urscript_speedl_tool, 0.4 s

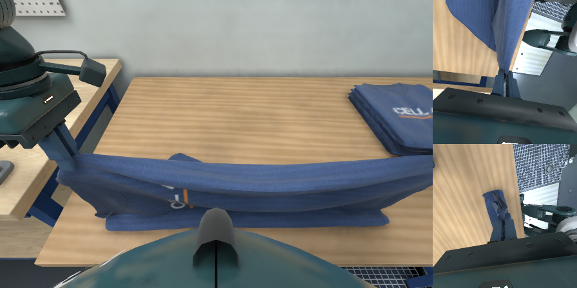R 372 253 196, -1 99 -14, 0 -14 -99, 4. L -231 252 191, 1 99 -14, 0 -14 -99, 6. Base. Head 0 48. Camera 1282, 0 74 67, 100 0 0

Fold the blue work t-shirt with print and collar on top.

speedl(in_tool([0.002, -0.017, 0.008, 0.00, 0.00, 0.00]), a=5) # right
rq_move(253) # right
speedl(in_tool([-0.002, -0.016, 0.008, 0.00, 0.00, 0.00]), a=5) # left
rq_move(239) # left
set_base([0.000, 0.000, 0.000])
set_head([0.00, 0.00])
